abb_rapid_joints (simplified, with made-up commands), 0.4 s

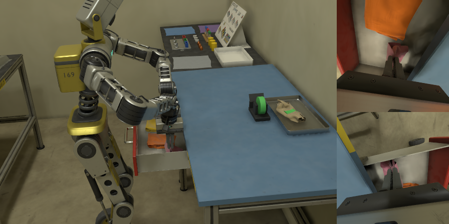R joints 69 63 -98 123 69 -72 -26, 326 -233 862, -1 4 -100, -100 2 1, 3. L joints 69 -3 -97 87 70 -74 1, 329 -130 861, -2 -15 -99, 100 -2 -1, 5. Torso joints 462. Base. Camera 239 -1640 1713, 6 90 -44, 99 -9 -6
T_ROB_R: MoveAbsJ [69.0,63.3,-97.5,122.8,68.9,-71.8,-25.8], v10, fine, tool0;
T_ROB_R: g_MoveTo 3.1;
T_ROB_L: MoveAbsJ [69.3,-3.0,-97.4,86.9,70.2,-74.3,1.3], v10, fine, tool0;
T_ROB_L: g_MoveTo 5.5;
Set_torso [462.4];
Set_base [0.0,0.0,0.0];

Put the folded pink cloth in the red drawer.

T_ROB_R: MoveAbsJ [67.1,63.6,-98.5,123.6,67.7,-71.0,-25.0], v60, fine, tool0;
T_ROB_R: g_MoveTo 1.1;
T_ROB_L: MoveAbsJ [67.5,-2.9,-98.3,87.8,69.6,-73.7,2.4], v60, fine, tool0;
T_ROB_L: g_MoveTo 7.2;
